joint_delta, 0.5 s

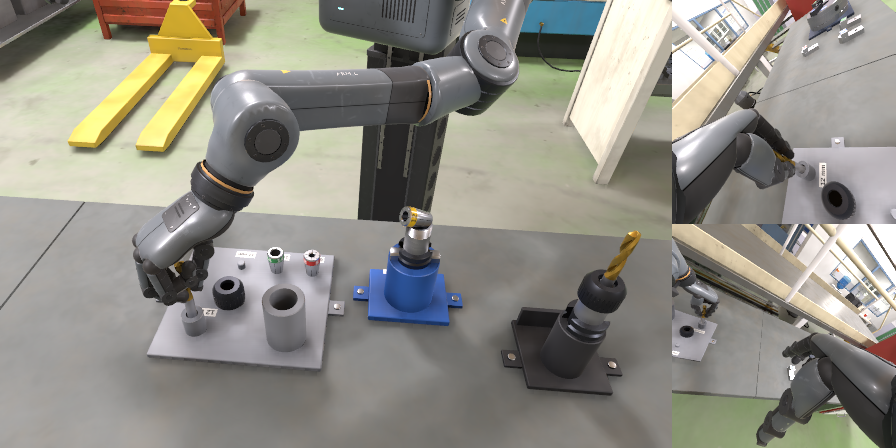R joints 62 72 -21 99 -108 96 -148, 561 -231 343, 0 0 -100, 100 0 0, 96, tips 17 -13 122, 29 106 124, 6 107 125, -18 107 121. L joints 65 25 -44 58 56 -61 7, 768 70 93, 0 -1 -100, -86 50 0, 3, tips 16 -34 124, 24 -54 126, 6 -53 123, -13 -40 63. Torso joints 671. Base. Camera 1011 411 519, -66 -37 -65, -50 87 2

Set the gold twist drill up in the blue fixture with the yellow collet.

R499501501501500500500500 L510507507511504481504497t502489497i499508497m500502499r500500495 B500500500
